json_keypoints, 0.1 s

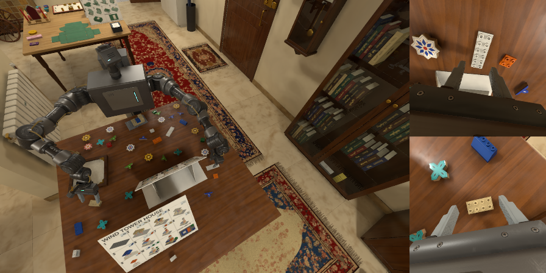R 691 -325 71, 44 -16 -88, -35 -94 0, 80. L 662 457 70, 1 -21 -98, 100 5 0, 48. Base. Camera 1112 202 1156, -52 20 -83, 30 95 5
{"right": {"points": [637.7, -305.2, 177.1, 708.5, -277.9, 71.4, 673.1, -371.8, 71.1]}, "left": {"points": [661.5, 482.4, 187.3, 696.6, 459.2, 69.8, 628.3, 455.6, 70.0]}, "base": [0.0, 0.0, 0.000]}

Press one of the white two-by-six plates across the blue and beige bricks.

{"right": {"points": [637.0, -305.5, 161.3, 708.0, -278.3, 55.7, 672.6, -372.3, 55.5]}, "left": {"points": [663.4, 482.7, 168.6, 698.3, 459.5, 51.0, 630.1, 455.9, 51.4]}, "base": [0.1, 0.0, 0.000]}
